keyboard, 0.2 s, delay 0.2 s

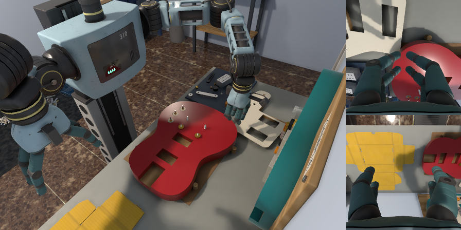R -246 364 253, 0 100 0, 60 0 80, 112, tips 19 -66 131, 19 66 131, -19 66 131, -19 -66 131. L 188 588 561, 0 100 0, -61 0 -79, 10, tips 18 13 131, 19 -13 131, -19 -13 131, -19 13 131. Base. Camera 684, -5 71 71, 100 7 0

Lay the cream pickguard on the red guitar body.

L> d37 f6 w5 e2 z42
